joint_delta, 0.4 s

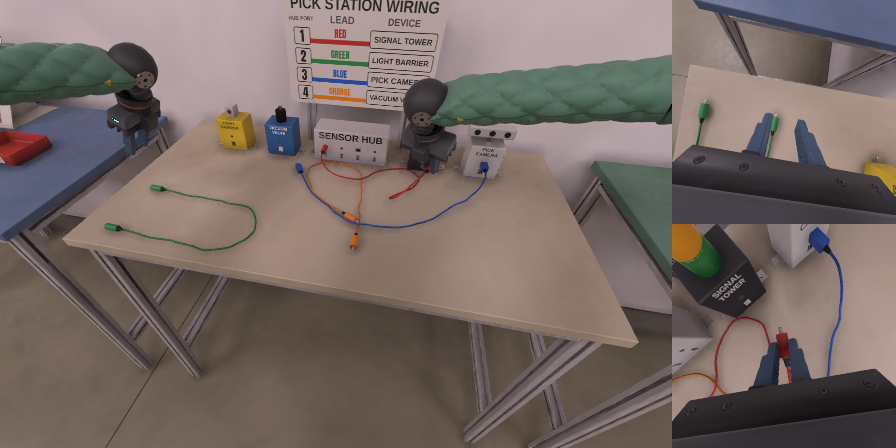R joints 106 50 -112 112 -110 85 -71, 788 -298 953, 30 -32 -90, -71 -70 1, 15. L joints 108 49 -114 92 -103 88 -68, 882 428 994, 16 40 -90, 94 -35 0, 32. Torso joints 619. Camera 147 -7 1383, 72 -6 -69, -9 -100 0

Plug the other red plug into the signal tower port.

R487520503478475397292485
